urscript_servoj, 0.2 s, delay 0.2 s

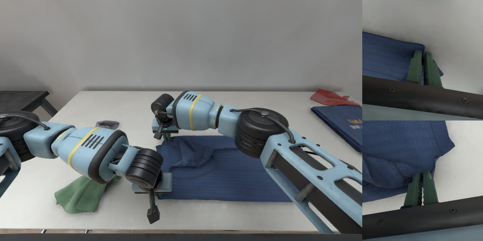R joints 106 -6 -95 55 -96 80 -119, 552 68 817, 0 1 -100, -1 100 1, 5. L joints 108 28 -105 130 71 -80 104, 319 84 816, 0 -1 -100, 0 100 -1, 6. Torso joints 408. Base. Head 0 46. Camera 192 0 1316, 70 0 -72, 0 -100 0
servoj([1.8509, -0.1051, -1.6657, 0.9595, -1.6678, 1.3981, -2.0691]) # right
rq_move(243) # right
servoj([1.8809, 0.4926, -1.8407, 2.2625, 1.2428, -1.3945, 1.8181]) # left
rq_move(241) # left
set_torso([0.408])
set_base([0.000, 0.000, 0.0000])
set_head([0.0010, 0.7977])

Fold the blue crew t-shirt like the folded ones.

servoj([1.8466, -0.0931, -1.6685, 0.9677, -1.6703, 1.3930, -2.0708]) # right
rq_move(239) # right
servoj([1.8743, 0.4770, -1.8427, 2.2509, 1.2374, -1.3952, 1.8241]) # left
rq_move(239) # left
set_head([0.0009, 0.7993])
